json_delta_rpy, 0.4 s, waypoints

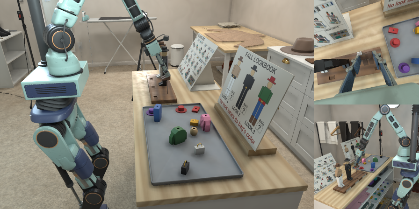R 501 191 157, 43 0 -90, 0 -100 0, 43. Base. Camera 319 -1039 586, 9 89 -45, 99 -11 -2

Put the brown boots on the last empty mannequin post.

{"arm": {"position": {"x": -0.4, "y": -1.1, "z": -61.4}, "rotation": {"roll": -0.3, "pitch": 0.2, "yaw": -0.2}, "grip": 0.25}}
